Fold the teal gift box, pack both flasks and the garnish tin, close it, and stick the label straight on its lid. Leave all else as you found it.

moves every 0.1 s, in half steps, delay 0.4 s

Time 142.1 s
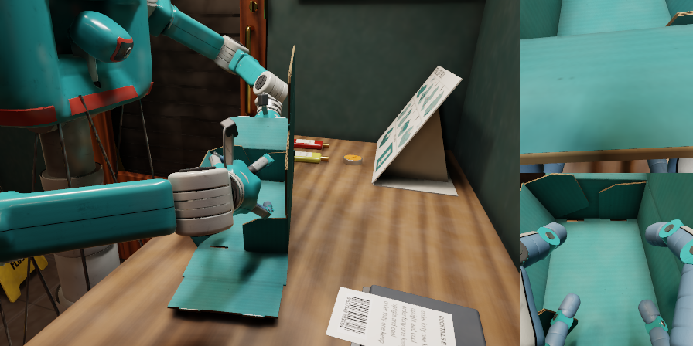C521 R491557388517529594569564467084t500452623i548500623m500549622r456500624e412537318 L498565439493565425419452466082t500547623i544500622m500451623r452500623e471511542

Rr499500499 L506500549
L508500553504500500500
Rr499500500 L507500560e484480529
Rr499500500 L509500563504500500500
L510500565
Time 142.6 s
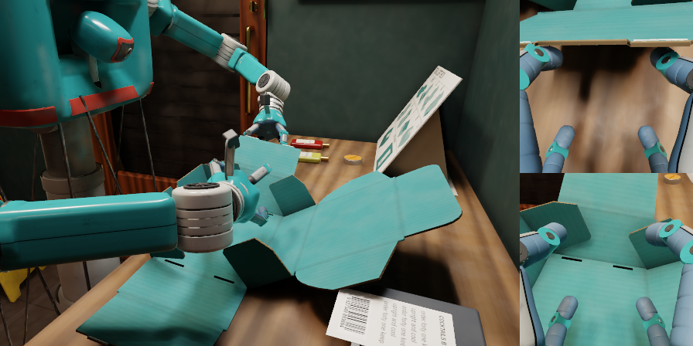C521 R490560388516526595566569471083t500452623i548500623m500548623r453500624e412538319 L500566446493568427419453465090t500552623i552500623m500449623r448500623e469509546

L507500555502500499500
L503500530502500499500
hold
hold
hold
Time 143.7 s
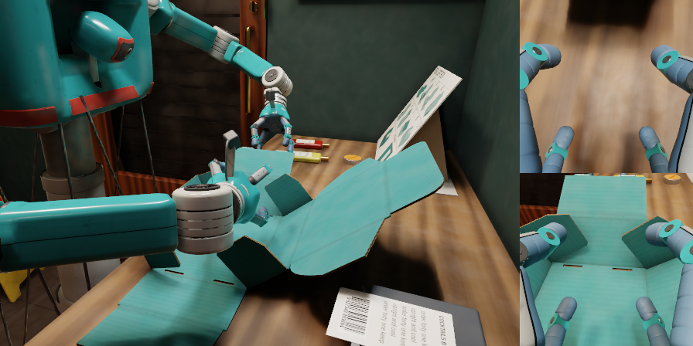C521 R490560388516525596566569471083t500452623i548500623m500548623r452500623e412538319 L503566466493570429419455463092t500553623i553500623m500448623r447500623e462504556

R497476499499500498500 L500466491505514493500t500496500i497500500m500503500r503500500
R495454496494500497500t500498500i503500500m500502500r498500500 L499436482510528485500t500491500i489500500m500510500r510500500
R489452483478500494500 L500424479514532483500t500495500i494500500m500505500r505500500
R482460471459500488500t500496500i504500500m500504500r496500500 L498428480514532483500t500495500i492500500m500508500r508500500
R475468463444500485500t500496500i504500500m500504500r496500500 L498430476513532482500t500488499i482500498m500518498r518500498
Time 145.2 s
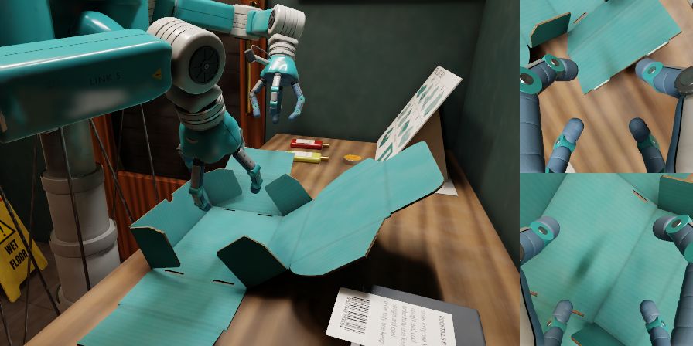C521 R483549375511589544593507463095t500446623i554500623m500554623r446500623e423510301 L504539444490591460402497518063t500538623i537500623m500462623r462500623e483488536

R499566503475428500500 L513512411523552467500t500496501i497500501m500503501r504500501
R499560503482442501500 L509518425521546472500t500497501i498500501m500502501
R499540503488460499500 L506528440520540478500t500499500i499500500m500502500r502500500
R497518504494478501500 L504538457519532485500t500489497i485500495m500515495r515500495
R496504502 L501542468518524490500t500497499i497500499m500503499r504500499e488506436
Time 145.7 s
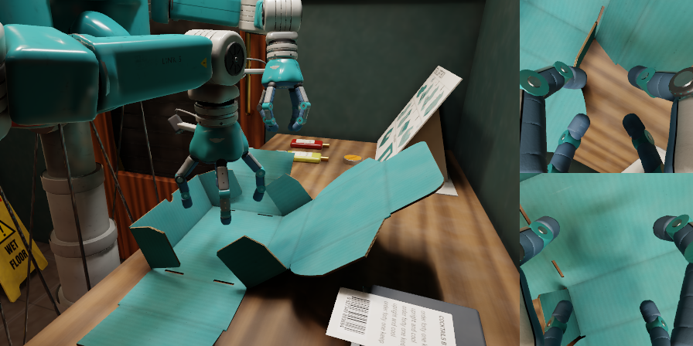C521 R483560374502600507597496525095t500446623i554500623m500554623r446500623e440504310 L508541420506598480424517563042t500529622i526500621m500474622r474500622e493484506

L498530480512516496500t500492498i490500497m500510497r510500497
L498512492505508497500t500503502i507500503m500493503r492500503
Lt500503502
Lr492500503
hold
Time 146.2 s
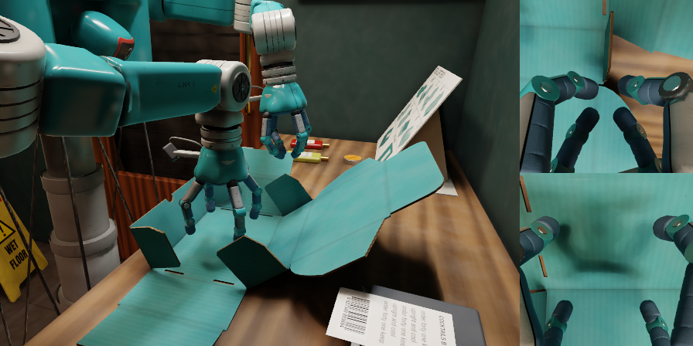C521 R483567374500600500587500550095t500446623i554500623m500554623r446500623e443506315 L510551407517598495452513587028t500522621i519500620m500481620r482500621e491484481

hold
hold
hold
R496496502 L498496501
hold
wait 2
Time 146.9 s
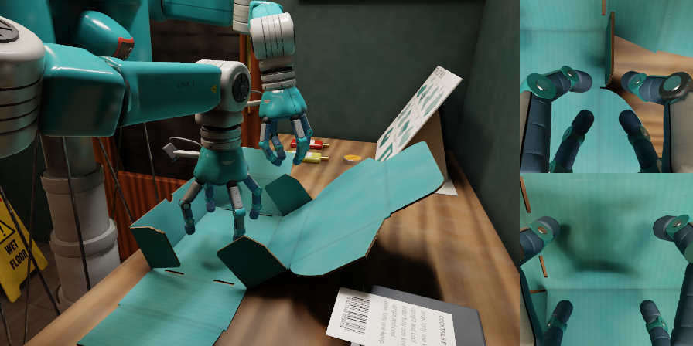C521 R483567374500600500587500549095t500446623i554500623m500554623r446500623e443506315 L510551407517598495452513587036t500525623i525500623m500475623r475500623e490484480

L502520499t500497499i497500499m500503499r504500499
L504542500t500493498i492500497m500508497r509500497
L503548501t500498499i498500499m500503499r503500499
L500538500t500494498i492500497m500508497r509500497
L498534501500500500500t500501501i502500501m500498501r499500501
L498530501t500495498i494500498m500506498r507500497
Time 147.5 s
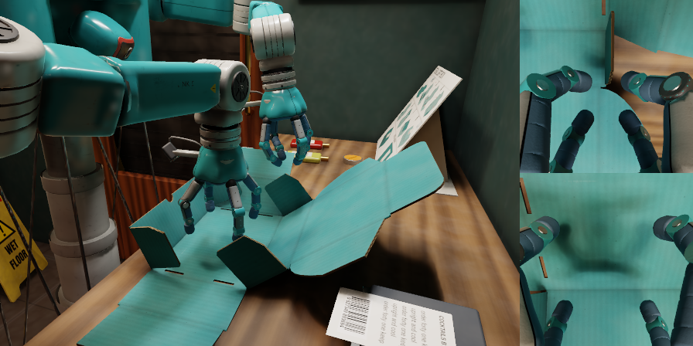C521 R483567375500600500587500549095t500446623i554500623m500554623r446500623e443506315 L510553407517598495452513587036t500525623i524500623m500476623r476500623e490485480

L498518501t500502501i503500502m500497502r496500502
Lt500498500i498500500m500503500r503500500
Lt500503502i503500503m500496503r495500503
Lt500498499i497500499m500503499r503500499
Lt500499501i500500501m500500501r501500501
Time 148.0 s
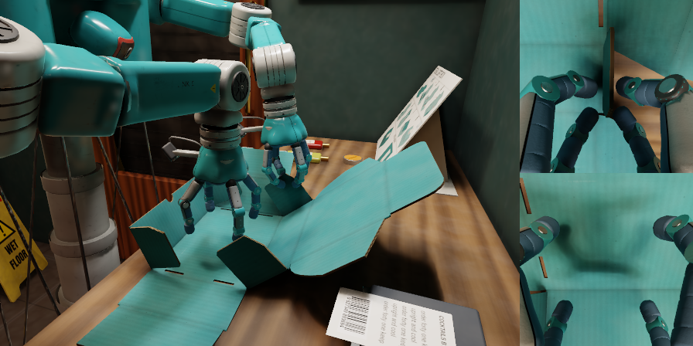C521 R483567375500600500587500549095t500446623i554500623m500554623r446500623e443506315 L511565407517598495452512587023t500519621i518500621m500482621r484500621e488492479

Lt500496501i497500501m500503501r503500501
Lt500498501m500502501r502500501
Lt500496501i497500501m500504501r504500501
Lt500495500i495500500m500505500r505500500
Lt500495500i494500500m500505500r505500500
Lt500494500i494500500m500506500r505500500
Lt500496499i495500499m500504499r503500499
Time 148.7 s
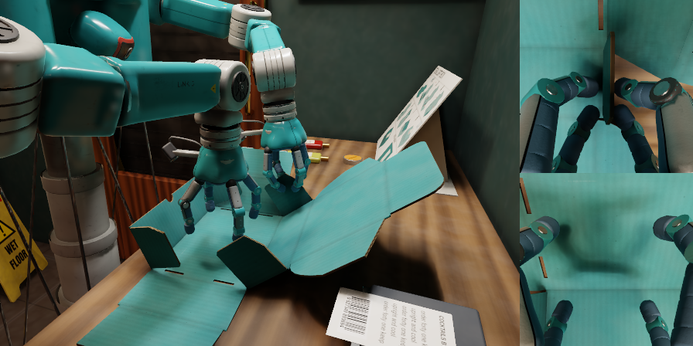C521 R483567375500600500587500549095t500446623i554500623m500554623r446500623e443506315 L511565407517598495452513587020t500517623i517500623m500483623r484500623e488492479

Lt500491495i488500493m500513493r513500493
Lt500485491i479500486m500521486r522500486
Lt500480486i472500479m500529478r529500478
Li474500480
hold
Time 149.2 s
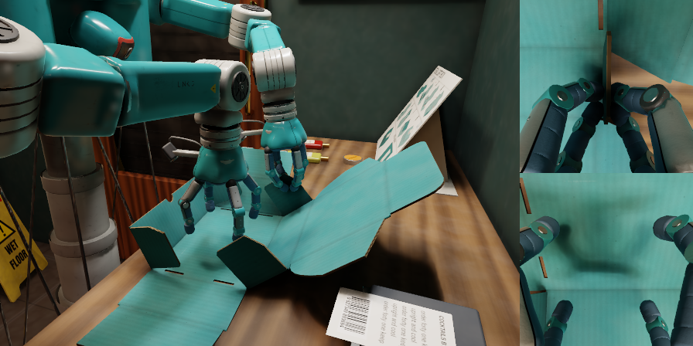C521 R483567375500600500587500549095t500446623i554500623m500554623r446500623e443506315 L511565407517598495452513587008t500510624i511500624m500489624r490500624e488492479

hold
hold
R502498504 L501496502
R516500521500498500500 L511496521500498500500
R529502541500496500500 L522496540500496500500
R538504552500496500500 L529498550500496500500
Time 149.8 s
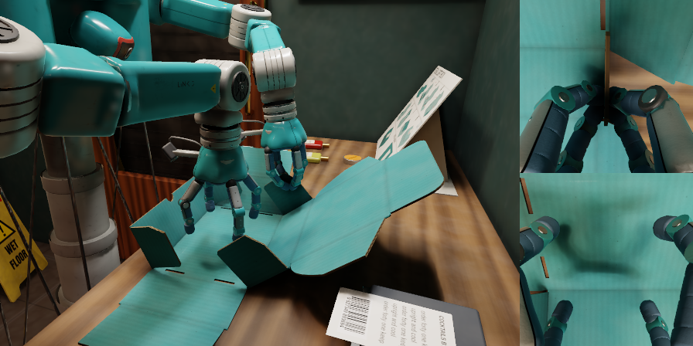C521 R483567375500600500587500549095t500446623i554500623m500554623r446500623e443506315 L511565407517598495452513587002t500507622i508500621m500492622r493500622e488492479

R539504554500496500500 L529498550500496500500
R538504552499496498500 L527496549500496500500e509492538
R538504552499496498500e532496555 L527496549500496500500e507490537
R539504551502496499500 L528496548500496500500
R539502551502496499500 L527498549500496500500
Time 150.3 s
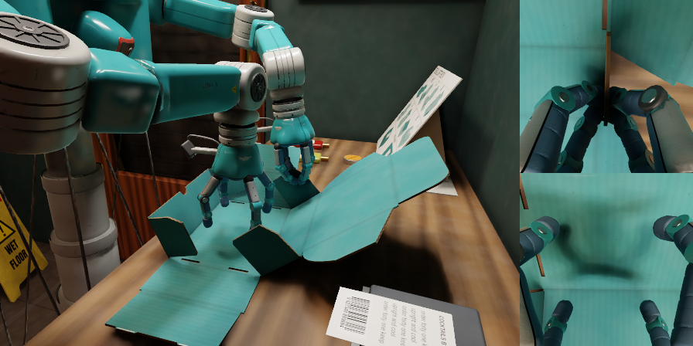C521 R490569383500600500586500551095t500446623i554500623m500554623r446500623e448507323 L516565415517598495450513586002t500507622i508500621m500492622r493500622e490492485

R537504551500494500500 L527496549500496500500
R535502547 L526496547500494500500
R521500530499498498500 L516496530
R506498511
L499496498502500499500
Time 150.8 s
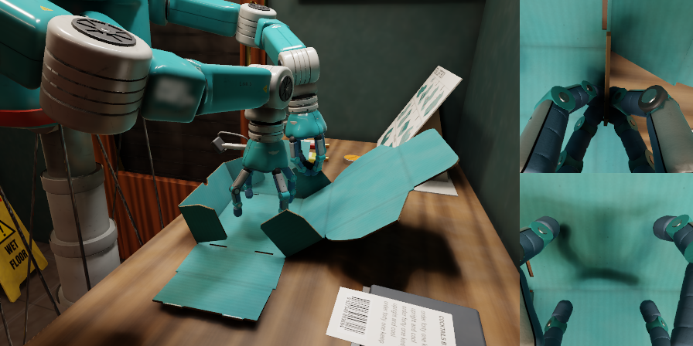C521 R501570397500600500584500555095t500446623i554500623m500554623r446500623e456507339 L524565428517598496447513584002t500507622i508500621m500492622r493500622e492491495

hold
R498500501
R500514509
R502530517500502500500
R502536517
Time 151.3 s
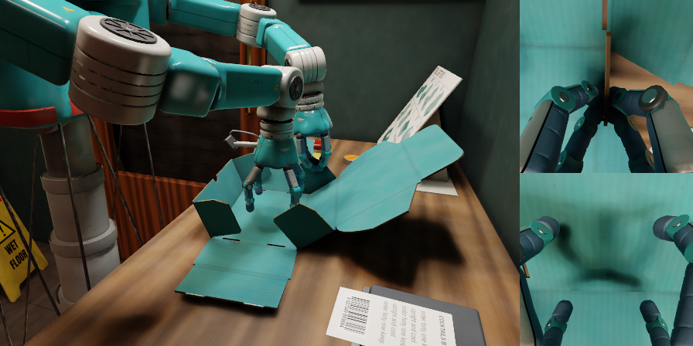C521 R505571402500600500583500556095t500446623i554500623m500554623r446500623e459507348 L527565433517598497445512583002t500507622i508500621m500492622r493500622e492490500

R501534511
R500530504
R498526501 L496496500
R496522500 L488492502499502498500
R497522499501500502500 L479492503
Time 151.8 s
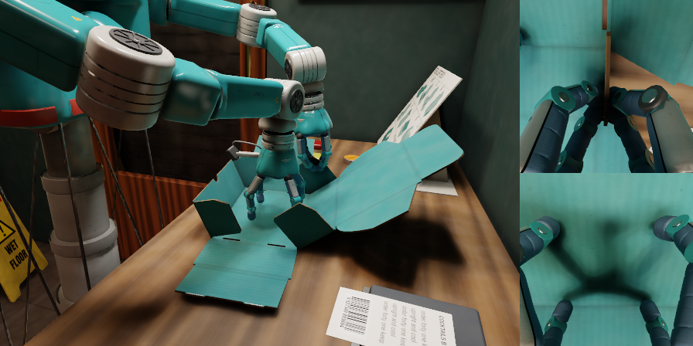C521 R506578405500600500583500555095t500446623i554500623m500554623r446500623e459509352 L527565433517598497445512583002t500507622i508500621m500492622r493500622e492490500

L470494503499502498500
Ri500500501 L462496500499502498500
L460502501499502498500
L460506501
Rt500500501r500500502 L460510501500502500500e499500507
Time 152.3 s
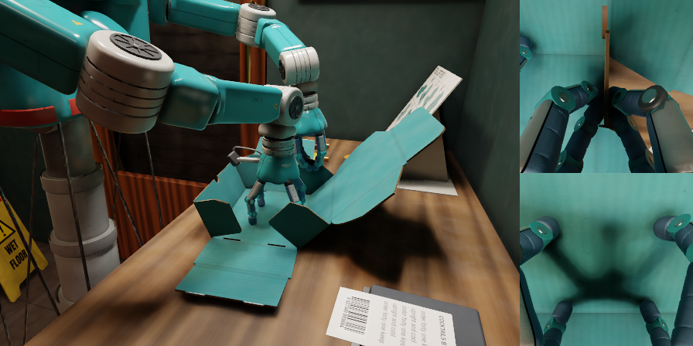C521 R506579406501600500584499555095t500446623i555500622m500554623r445500622e458511353 L524565434519598496446513583002t500507622i508500622m500492622r493500622e492490501

L463514499500502500500
L468516499498502501500r528499477
Ri500500502m500502501 L470516500
Rm500502500 L478516501499502503500
Rt500501500 L483514498
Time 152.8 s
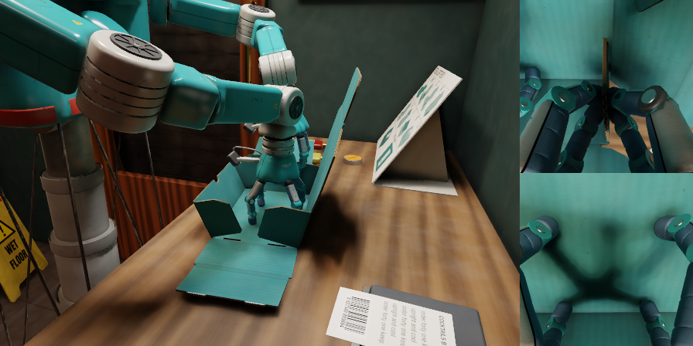C521 R506579406501600500583499555096t500445623i555500623m500554623r445500623e458511354 L515567435523597496447516583001t500507621i508500622m500493621r492500622e491491505

Ri499500501r500500501 L487512498
Rm500500499 L487514498500502504500
Rm500499500
L488516499
Rr501500501
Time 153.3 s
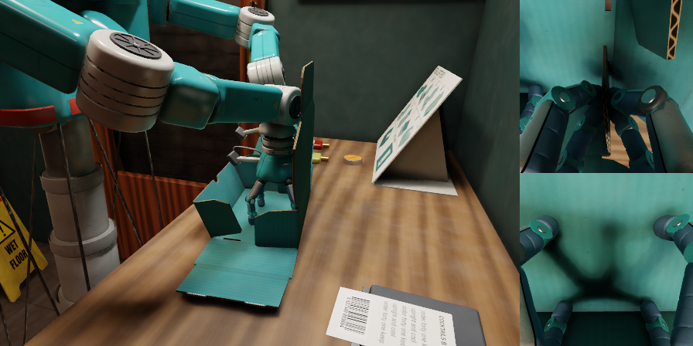C521 R506579406501600500583499555097t500445623i555500623m500556623r445500623e458511354 L512569436525597495447518583001t500507621i508500622m500493621r492500622e491493507

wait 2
R486490483
R474456469
R471424463 Li474500479r528500478
R471416463500504500500i500500499e499462435
R471418463503518501500r500500499 L495514503
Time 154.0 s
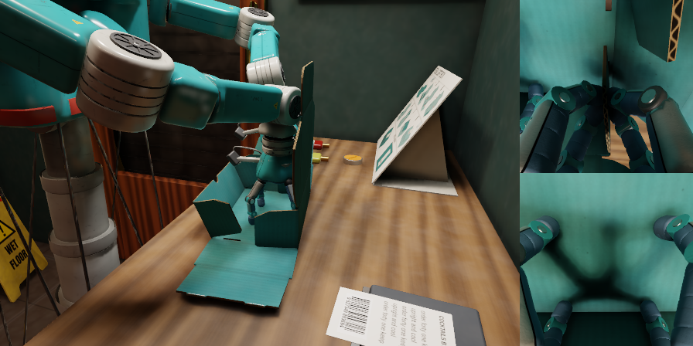C521 R505579405500600500583500555096t500446623i555500624m500555623r445500624e458511352 L511570436524597494447518583000t500507621i508500622m500493621r492500622e491493507

R468422463507536501500
R466430462512556501500
R467438461514572501500
R474454457518580504500
R481468453522580504500
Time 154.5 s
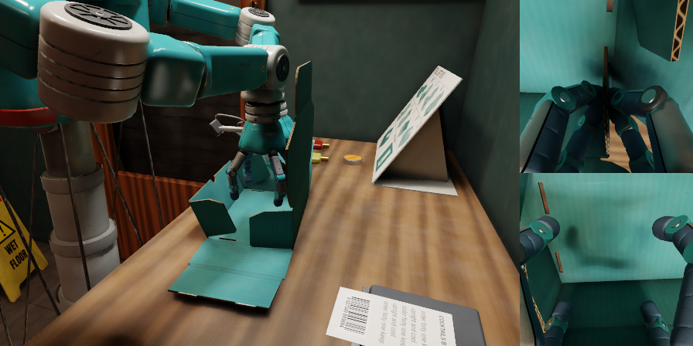C521 R497558395501600503590498543096t500446623i554500623m500555623r446500623e456503333 L511570435524597494447518583000t500507621i508500622m500493621r492500622e491493507

R485482456529576507500
R488488465533570511500i499500500r501500500
R490490485540562515500t500505500i493500500m500493500r507500500
R491488505548554517500t500503500i496500500m500497500r504500500
R492488518553548519500t500505500i493500500m500493500r507500500
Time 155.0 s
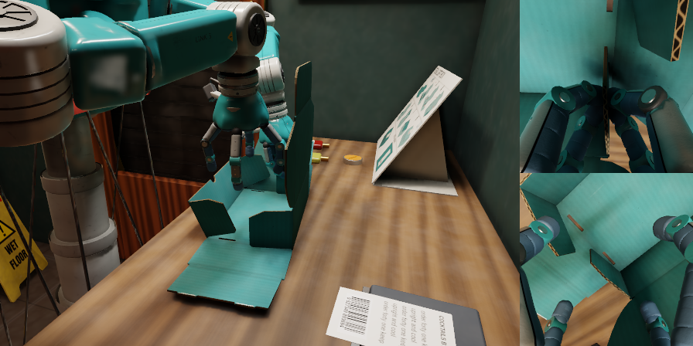C521 R491548385506598517598498481096t500446623i554500623m500555623r446500623e447505319 L511570435524597494447518583000t500507621i508500622m500493621r492500622e491493507

R493490524558542519500t500512499i483500499m500483499r517500499e443546488
R493494520560534515500t500502500i499500500m500498500r501500500e433552491
R493500508562526510500i498500500m500497500r502500500
R494512497566514500500t500496500i507500500m500506500r493500500
R496520488569506490500m500504500
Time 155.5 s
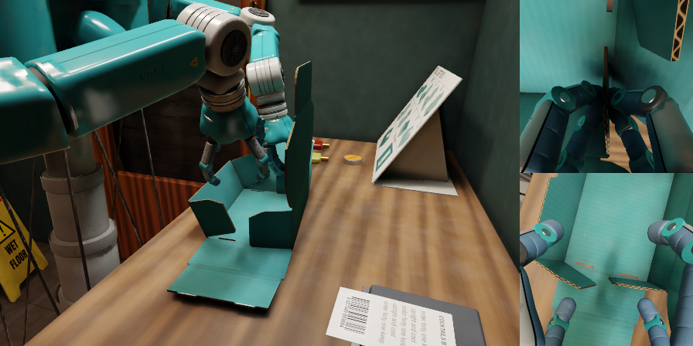C521 R488545385509584554573531439086t500450623i549500623m500550623r452500623e432515310 L511570435524597494447518583000t500507621i508500622m500493621r492500622e491493507

R498522483568502486500
R499520485557500487500
R500510491535500493500
R499502498
R498498501502500499500
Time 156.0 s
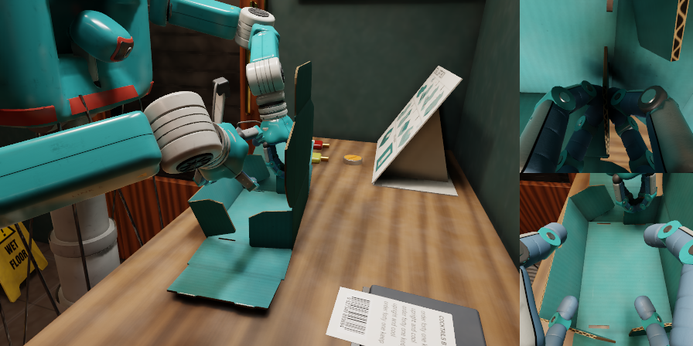C521 R487546386518538591564565460082t500452623i547500623m500547623r453500623e411532312 L511570435524597494447518583000t500507621i508500622m500493621r492500622e491493507

hold
hold
R496508502498502496500
R494516501497504495500
R496518502
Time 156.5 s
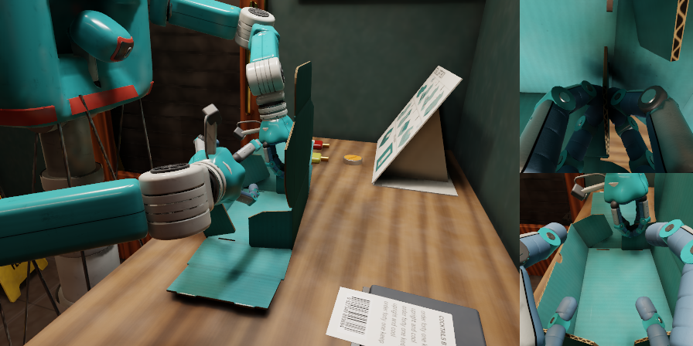C521 R486548385520517597567570474083t500452623i548500623m500548623r452500623e405540319 L511570435524597494447518583000t500507621i508500622m500493621r492500622e491493507

R505516502498502496500
R514514501
R522516502r496500500
R524516503r492500500
R522516502r490500500
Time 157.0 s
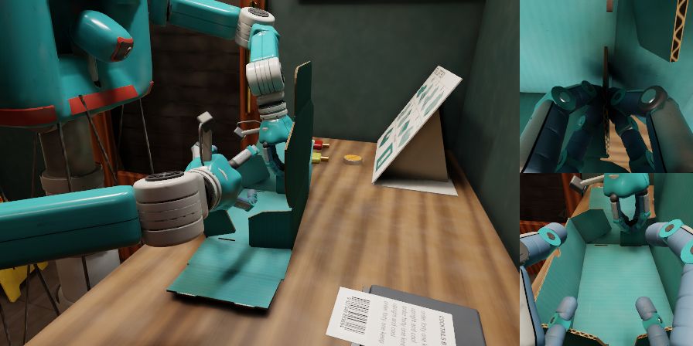C521 R486551385523517596569567472083t500452623i548500623m500548623r456500623e403541320 L511570435524597494447518583000t500507621i508500622m500493621r492500622e491493506

R519516501r488500500
R514516501r486500500
R505514502r485500500
R501516502r484500499
R501518502m500503500r483500499
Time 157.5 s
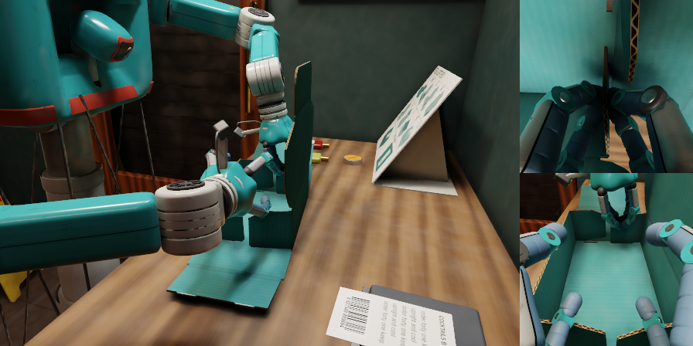C521 R492554385523517596569567472083t500452623i548500623m500548623r459500623e409541323 L511570435524597494447518583000t500507621i508500622m500493621r492500622e491493506

R501520502m500504500r482500498
R501522502m500505500r481500498 Lm500527478
Rr480500498
Rm500506499r479500497
Rr478500497
Rm500507499r477500496 L497512504t500487492i479500486m500521485r522500485
Rm500508500r476500496 L498506501502502504500t500495498i492500496m500508496r508500496
R500524500m500509500r475500496 L500500500t500501500i501500500m500499500r499500500
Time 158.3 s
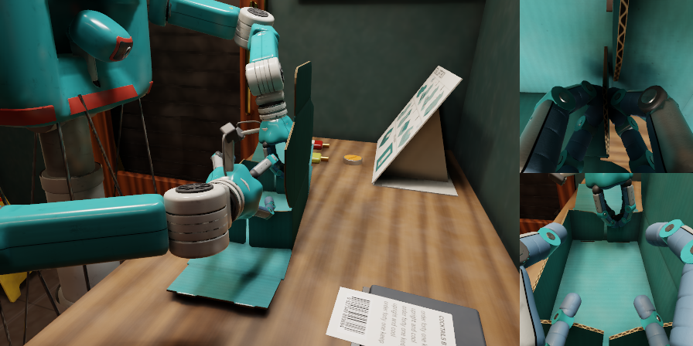C521 R493554385523518596568567471080t500452623i548500623m500545623r458500624e410541323 L511570435524597494447518583000t500507621i508500622m500493621r492500622e491493506

R500526500r474500496 L502496499502504504500t500502500i502500500m500498500r498500500
R500528500499500498500m500509499 L502494499t500503500i503500500m500497500r497500500
Rm500510499r473500495 Lt500504500i504500500m500496500r496500500
Rr473500495 L502492499t500510500i510500500m500489500r489500500
R497530499m500511499 L497472499t500511500i511500500m500490501r488500500
Rm500512499r472500494 L492448502t500505500i505500500m500495501r494500500
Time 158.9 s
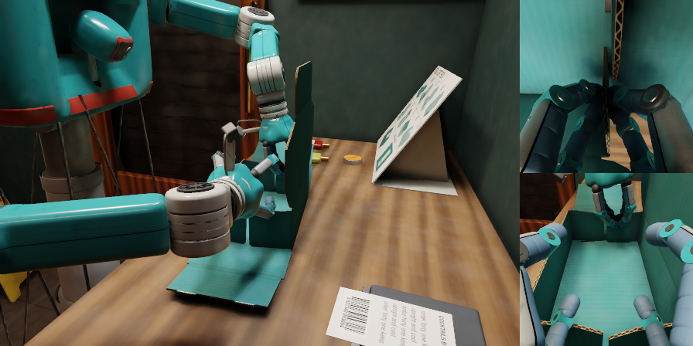C521 R493554385522518596568568472080t500452623i548500623m500546623r456500624e410541323 L511569435522597495449516584005t500509622i510500622m500491622r490500623e491492506

L489440506497498504500t500504501i505500501m500495501r496500501
Rm500513499r471500494 L491442509495496507500t500505501i505500501m500494501r496500501
L495446512492492514500
Rr470500493 L500450516487488518500t500504500i504500500m500495500r496500500
Rm500513498 L503454521484486520500t500504500i505500500m500495500r495500500e494478547
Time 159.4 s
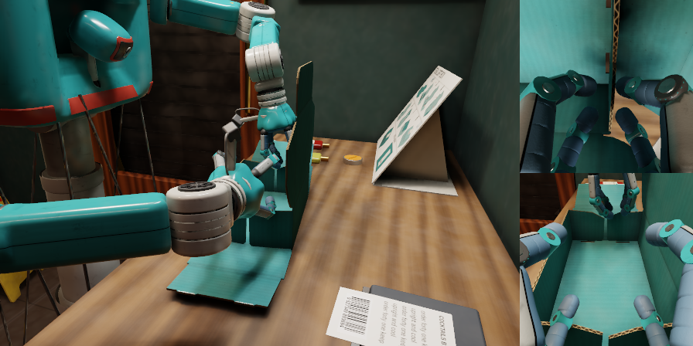C521 R494554385522518596568568472080t500452623i548500623m500546623r455500624e411541323 L509561436522597494449517584025t500519622i520500622m500481623r480500622e492489507

Rm500514498r470500493 L502458524482484521500
Rr470500493 L505464529485480522500t500506500i506500500m500495500r494500500
L507472537486476521500t500504500i504500500r496500500
Rm500514498r469500492 L508482548488470520500t500506500i506500500m500494500r494500500
L509488554492466518500i504500500m500496500r496500500
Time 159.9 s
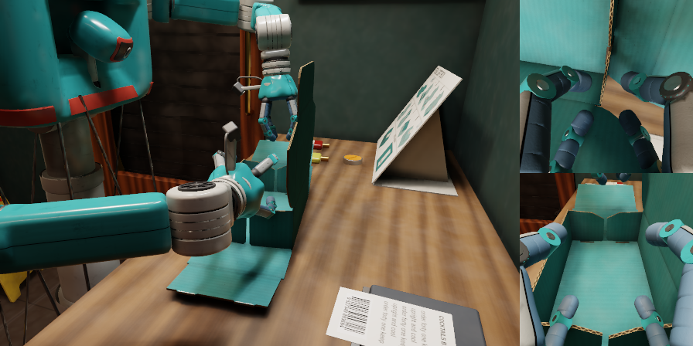C521 R494554385522518596568568472081t500452623i548500623m500546624r454500624e411541323 L508547441507598483436518575039t500526623i526500623m500474623r474500623e490481520

Rm500514498 L511490558492464518500t500506500i506500500m500494500r494500500
Rm500515498r469500492 L511492558492464518500t500503500i504500500r496500500
L509496559492462518500t500505500i506500500m500494500r494500500
L511502558491458521500i504500500r496500500
L514516559488450525500t500505500i504500500m500495500r495500500
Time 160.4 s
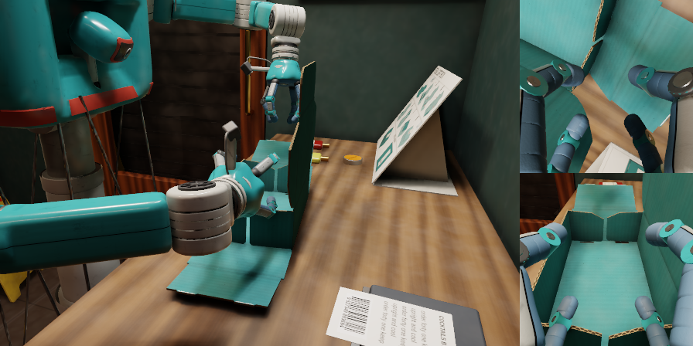C521 R494554385522518596568567471082t500452623i548500623m500547624r453500624e411541323 L509542454496596473415511552052t500533623i533500623m500467623r467500623e485481535

Rr469500492 L516530559487444527500i503500500e464506547
L517542561487440530500t500503500i503500500m500497500r497500500
L517546561488436532500t500502500i503500500m500497500r497500500
Rr469500492 L515548558487438530500t500502500
Rm500515497 L516548550487444527500
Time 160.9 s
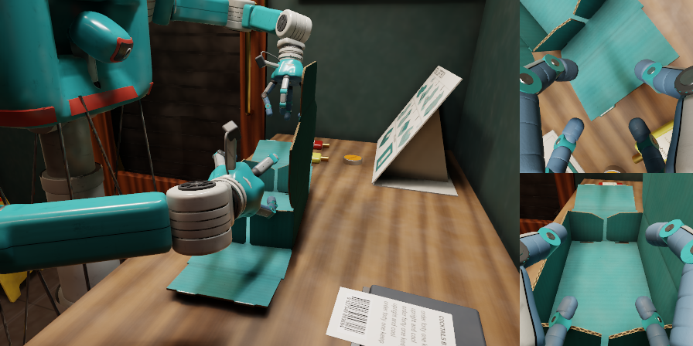C521 R494554385522518596568567471082t500452623i548500623m500548624r453500624e411541323 L511543468491592462401497516064t500539623i538500623m500461623r461500623e477481546

L512552535490460519500
L508556519493478513500
L503558505494490506500
L502556499496498502500
R502500499500500500500r470500492 L502490499503500501500
